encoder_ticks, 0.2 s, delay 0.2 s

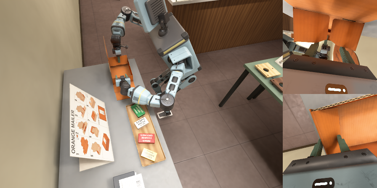R joints 145 27 -111 102 107 -74 69, 503 -96 59, 2 4 -100, -2 100 4, 47. L joints 100 59 -73 103 145 -49 -78, 513 143 83, 3 -95 -30, 100 1 5, 68. Torso joints 324. Base. Camera 563 1036 1000, -15 -59 -80, -97 23 1
3701,2352,784,3213,3270,1211,2831,47,3183,2723,1214,3217,3698,1491,1164,68,324,0,0,2048

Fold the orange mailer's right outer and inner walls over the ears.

3754,2302,701,3302,3095,1247,2971,47,3183,2715,1195,3210,3688,1477,1183,67,323,0,0,2048
